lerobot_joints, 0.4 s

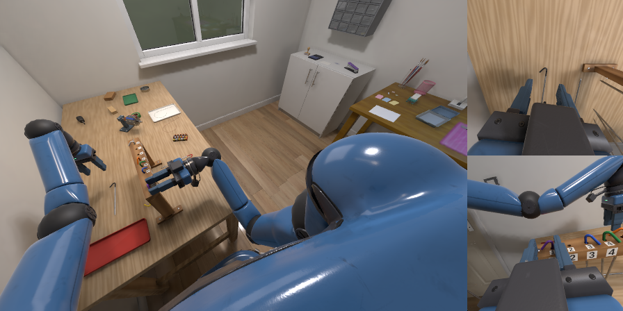R joints -6 10 114 87 -85 -56, 459 47 996, -1 100 0, 100 1 0, 35. L joints 3 61 50 2 -108 -13, 736 244 913, 5 -2 -100, -17 -98 1, 50. Torso joints 536. Base. Head -33 50. Camera 95 -42 1458, 54 -35 -77, -54 -84 0
{"right_j1.pos": -5.9, "right_j2.pos": 9.8, "right_j3.pos": 114.2, "right_j4.pos": 86.9, "right_j5.pos": -85.4, "right_j6.pos": -55.8, "right_grip.pos": 37, "left_j1.pos": 3.0, "left_j2.pos": 60.9, "left_j3.pos": 50.3, "left_j4.pos": 1.7, "left_j5.pos": -108.1, "left_j6.pos": -12.5, "left_grip.pos": 53, "t1.pos": 536.1, "forward.pos": 0.0, "left.pos": 0.0, "turn_left.pos": 0.0, "pan.pos": -33.0, "tilt.pos": 49.9}

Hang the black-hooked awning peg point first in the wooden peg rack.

{"right_j1.pos": -2.5, "right_j2.pos": 12.6, "right_j3.pos": 114.4, "right_j4.pos": 84.2, "right_j5.pos": -89.0, "right_j6.pos": -45.6, "right_grip.pos": 37, "left_j1.pos": 3.0, "left_j2.pos": 61.1, "left_j3.pos": 49.3, "left_j4.pos": 1.3, "left_j5.pos": -107.8, "left_j6.pos": -12.1, "left_grip.pos": 53, "t1.pos": 536.1, "forward.pos": 0.1, "left.pos": 0.1, "turn_left.pos": 0.0, "pan.pos": -32.9, "tilt.pos": 49.9}
